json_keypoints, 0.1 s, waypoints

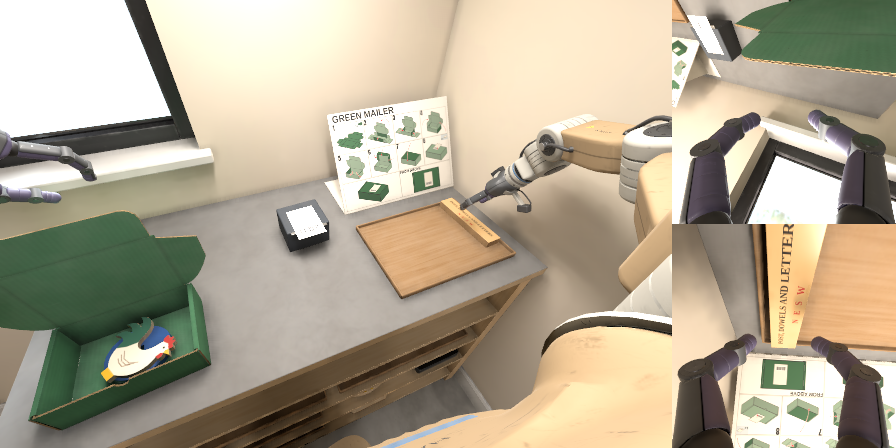R 415 -714 81, 47 -5 -88, 11 99 0, 57, tips 0 -37 146, 0 36 147. L 608 122 336, 38 -43 -82, 18 90 -39, 49, tips 0 33 146, 0 -33 147. Base. Head -32 43. Camera 89 -46 590, 62 -38 -69, -52 -85 0
{"right": {"points": [358.5, -708.0, 186.9, 410.7, -752.1, 81.1, 418.8, -675.8, 81.1], "thumb": [0.0, -36.9, 145.7], "index": [0.0, 36.4, 146.9]}, "left": {"points": [562.5, 173.0, 434.8, 614.7, 153.2, 323.0, 602.2, 90.5, 349.9], "thumb": [0.0, 33.4, 146.2], "index": [0.0, -32.5, 146.7]}, "base": [0.0, 0.0, 0.000], "head": [-0.550, 0.752]}

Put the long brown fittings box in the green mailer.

{"right": {"points": [354.4, -705.5, 157.0, 406.5, -749.8, 51.2, 414.5, -673.0, 51.1], "thumb": [0.0, -37.1, 145.7], "index": [0.0, 36.8, 146.1]}, "left": {"points": [560.7, 172.9, 434.2, 614.4, 153.5, 323.2, 602.2, 91.3, 349.3], "thumb": [0.0, 33.3, 146.3], "index": [0.0, -32.9, 146.7]}, "base": [-0.2, -0.5, 0.000], "head": [-0.538, 0.754]}
